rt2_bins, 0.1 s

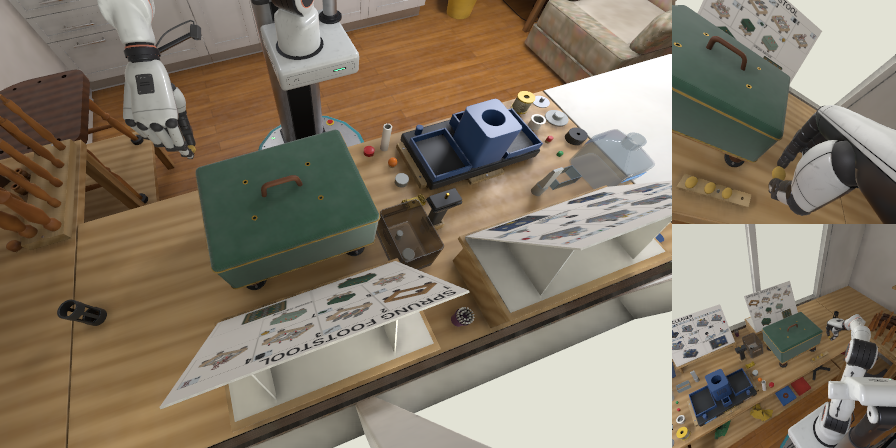R 507 -404 221, 5 -1 -100, 98 -19 6, 7, tips 22 46 176, 22 86 178, 10 64 92, -15 60 82, -31 59 74. Base. Camera 1123 -218 798, -44 13 -89, 33 94 -2

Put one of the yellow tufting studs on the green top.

0 139 136 139 128 128 128 255 128 128 128 128 128 128 128 128 128 128 128 128 128 128 128 128 128 128
